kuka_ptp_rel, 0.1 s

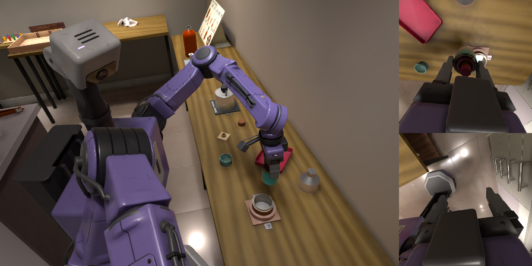R joints 160 -16 -62 108 53 -92 -38, 328 -491 290, 0 0 -100, 0 -100 0, 94. L joints 124 39 66 108 -42 -95 98, 477 129 159, 9 1 -100, 11 -99 0, 55. Torso joints 686. Base. Camera 337 -438 800, -11 76 -65, 99 6 -9

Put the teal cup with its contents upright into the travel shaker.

R: PTP_REL {A1 0.04, A2 -0.02, A3 -0.01, A4 -0.02, A5 0.00, A6 -0.07, A7 0.04}
L: PTP_REL {A1 -0.31, A2 -2.08, A3 0.17, A4 0.22, A5 -0.43, A6 1.22, A7 1.60}
L: GRIP(45.2)
